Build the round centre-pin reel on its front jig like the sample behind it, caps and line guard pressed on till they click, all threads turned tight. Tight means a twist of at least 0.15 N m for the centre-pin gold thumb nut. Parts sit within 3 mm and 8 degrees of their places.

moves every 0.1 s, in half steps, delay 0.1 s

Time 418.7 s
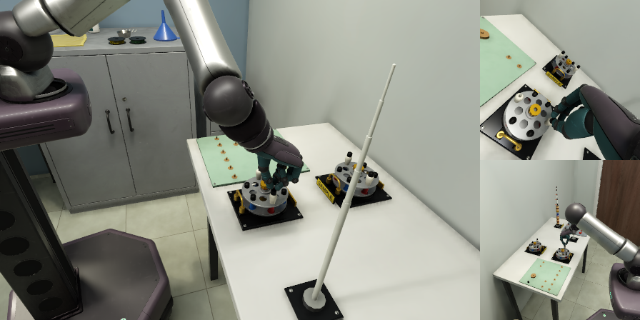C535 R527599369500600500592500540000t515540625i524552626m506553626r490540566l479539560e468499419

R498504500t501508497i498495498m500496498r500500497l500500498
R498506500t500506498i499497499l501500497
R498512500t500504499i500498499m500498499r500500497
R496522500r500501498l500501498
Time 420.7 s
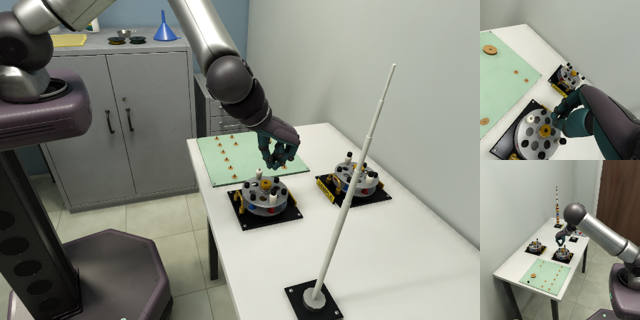C535 R527595382500600500592500540000t516542624i524551626m506549624r490541560l479541554e463495428

R494500656i500514501m500513501l500499504e438478587
R494504654t500492500i500508500r500500502l500500502e439484581
R494506654r500500502l500500501e439488577
R496510654e442494571
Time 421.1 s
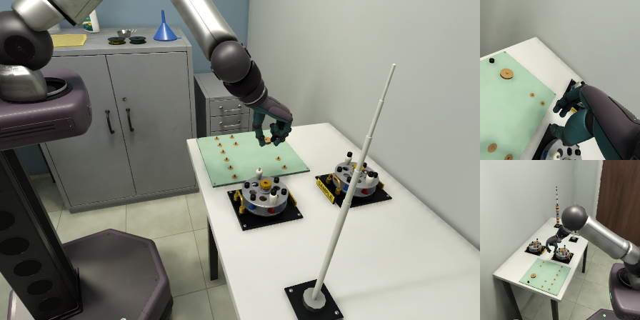C535 R527595406500600500592500540020t515530624i524565626m506564625r490540564l478539559e454491442

R496512654e444500567
R496518654r500501501e446506566
R497522652e450512562
R495530652e455520560
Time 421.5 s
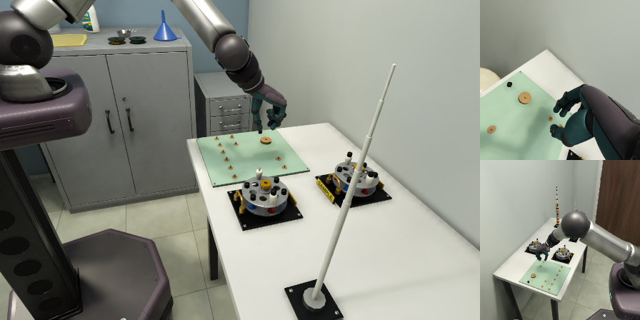C535 R527597430500600500592500540021t515529624i524565625m506565626r490540565l478539559e445490453

R495536648500498498500
R495550642
R497560628
R496568594500500500500
